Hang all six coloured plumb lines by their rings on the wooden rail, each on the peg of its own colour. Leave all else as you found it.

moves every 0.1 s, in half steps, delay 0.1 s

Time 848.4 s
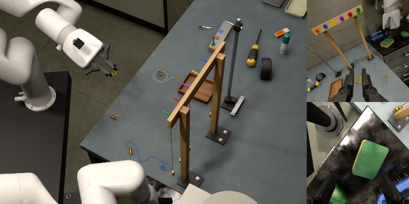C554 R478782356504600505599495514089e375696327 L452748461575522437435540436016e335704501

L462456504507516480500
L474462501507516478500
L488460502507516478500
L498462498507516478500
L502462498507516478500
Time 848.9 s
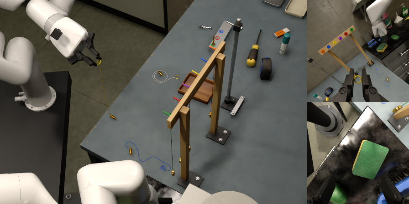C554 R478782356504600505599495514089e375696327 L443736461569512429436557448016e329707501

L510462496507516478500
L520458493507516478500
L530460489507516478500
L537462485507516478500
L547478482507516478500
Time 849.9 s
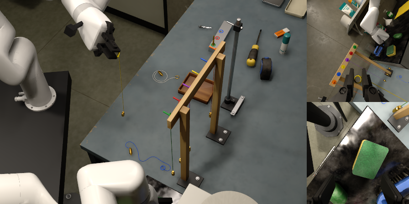C554 R478782356504600505599495514089e375696327 L462723454550500413454585474016e365696505

L596504460507514478500
L594504460505514478500
L591504464505512480500
L583504469505512482500
L573500473504506488500
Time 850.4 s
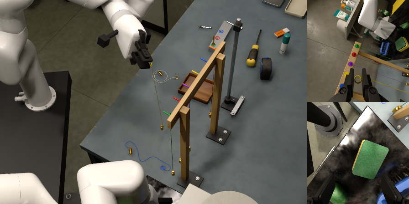C554 R478782356504600505599495514089e375696327 L485725445537498407468593485016e396700499

L565500475
L553498480
L547498482
L537500486
L528500489
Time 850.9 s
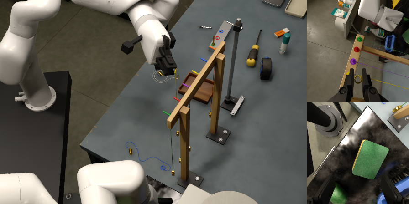C554 R478782356504600505599495514089e375696327 L501725439534497406472595487016e411708495

L518500493
L510500496
L504498500
hold
hold
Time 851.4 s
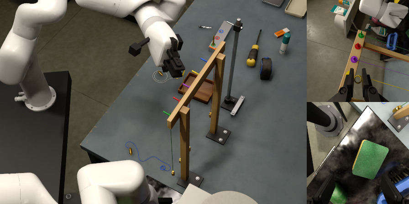C554 R478782356504600505599495514089e375696327 L505725437534497406472595487016e415710495

hold
hold
hold
hold
hold
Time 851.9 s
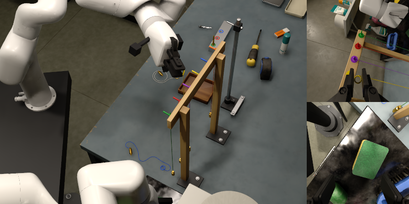C554 R478782356504600505599495514089e375696327 L505725437534497406472595487016e415710495

hold
hold
hold
hold
hold
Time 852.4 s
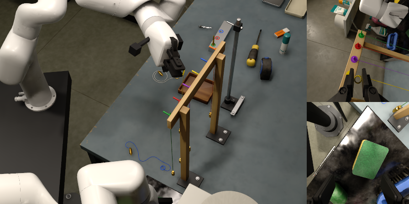C554 R478782356504600505599495514089e375696327 L505725437534497406472595487016e415710495

hold
hold
hold
hold
hold
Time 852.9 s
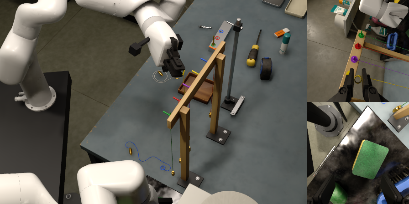C554 R478782356504600505599495514089e375696327 L505725437534497406472595487016e415710495

hold
hold
hold
hold
hold
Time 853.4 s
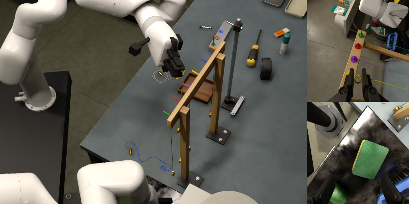C554 R478782356504600505599495514089e375696327 L505725437534497406472595487016e415710495

hold
hold
hold
hold
hold
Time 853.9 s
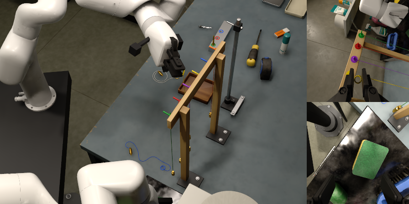C554 R478782356504600505599495514089e375696327 L505725437534497406472595487016e415710495

hold
hold
hold
hold
hold
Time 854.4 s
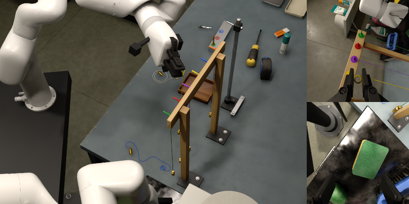C554 R478782356504600505599495514089e375696327 L505725437534497406472595487016e415710495

hold
hold
hold
hold
L500492500
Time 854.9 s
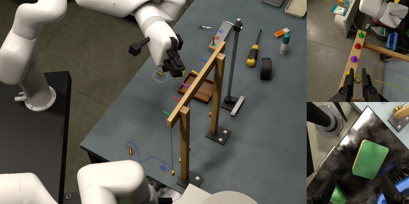C554 R478782356504600505599495514089e375696327 L505725437534497406472595487016e415710495

L502484498
L506476496
L510476494
L514480491
L514486491
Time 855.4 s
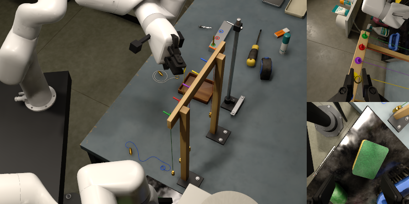C554 R478782356504600505599495514089e375696327 L506721436534497406472595487016e415711495

L516496489
L516500491
L516502489
L516504491
L516504489
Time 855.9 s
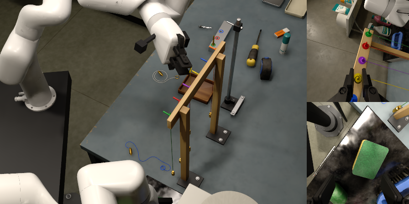C554 R478782356504600505599495514089e375696327 L510719434534497406472595487016e418713494

L516504491
L516504491
L514504493
L508504496
L502500498
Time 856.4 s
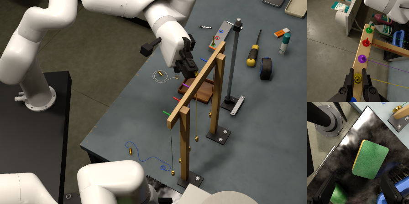C554 R478782356504600505599495514089e375696327 L514720432534497406472595487016e421716494

hold
hold
hold
hold
hold
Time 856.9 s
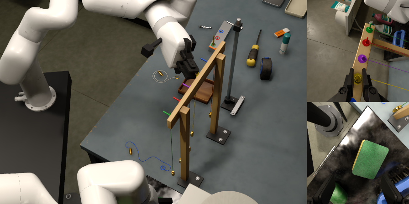C554 R478782356504600505599495514089e375696327 L514720431534497406472595487016e421717494

hold
hold
hold
hold
hold
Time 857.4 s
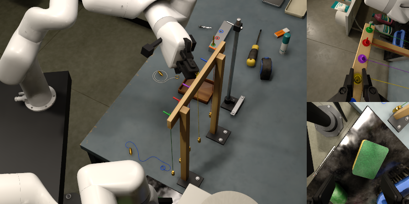C554 R478782356504600505599495514089e375696327 L514720432534497406472595487016e421717494

hold
L500500500500500500515
hold
hold
hold
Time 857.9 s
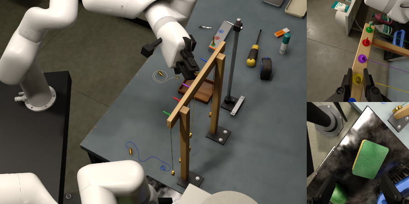C554 R478782356504600505599495514089e375696327 L514720432534497406472595487030e421717494

L498500502
L490498506
L478494513
L463490523
L449492530
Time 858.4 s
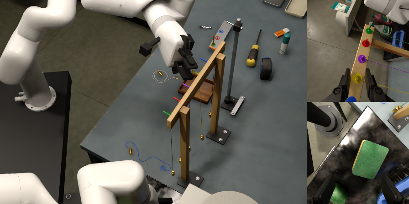C554 R478782356504600505599495514089e375696327 L512720433534497406472595487031e420715494

L441498536
L447502532
L471504519
hold
hold
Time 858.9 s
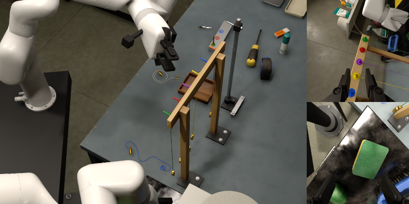C554 R478782356504600505599495514089e375696327 L500719440535497406472595487031e409707496

hold
hold
hold
hold
hold
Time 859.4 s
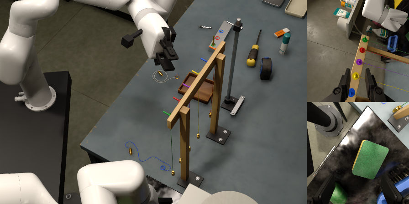C554 R478782356504600505599495514089e375696327 L500719440534497406472595487031e409707496

hold
hold
hold
hold
hold
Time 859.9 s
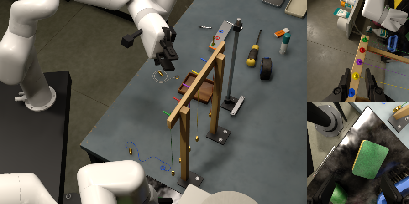C554 R478782356504600505599495514089e375696327 L500719440534497406472595487031e410707496

hold
hold
hold
hold
hold
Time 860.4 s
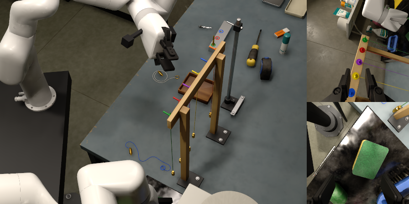C554 R478782356504600505599495514089e375696327 L500719440534497406472595487031e410707496

hold
hold
hold
hold
hold
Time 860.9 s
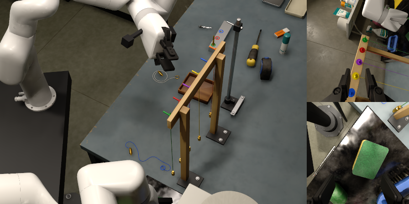C554 R478782356504600505599495514089e375696327 L500719440534497406472595487031e410707496

hold
hold
hold
hold
hold
